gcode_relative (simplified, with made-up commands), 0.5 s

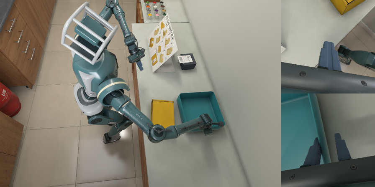R 537 -601 74, 38 -16 -91, -37 -93 1, 28. L 326 -39 188, 15 -60 -78, -97 -22 -2, 0. Base. Camera -69 -674 1142, 27 41 -87, 89 -46 6

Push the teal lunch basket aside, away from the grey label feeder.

T1 G91 G1 X-24.0 Y-57.9 Z-0.8 A0.0 B0.0 C0.0 S28.0
